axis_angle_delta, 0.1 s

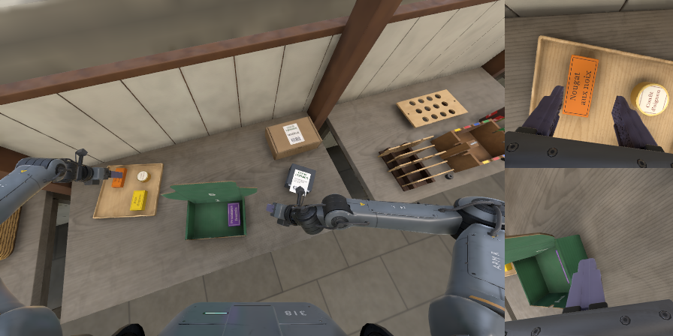R 313 -72 140, 27 49 -83, -11 -84 -54, 0. L 473 669 83, 26 0 -97, 4 -100 1, 65. Base. Head 0 69. Camera 216 0 841, 36 0 -93, 0 -100 0

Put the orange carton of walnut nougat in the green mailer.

right position: 0.0 -0.1 0.0; rotation: -0.31 0.86 0.40 0.1
left position: 0.6 1.0 -1.9; rotation: 0.97 -0.10 0.24 0.5
base: 0.0 0.0 0.0
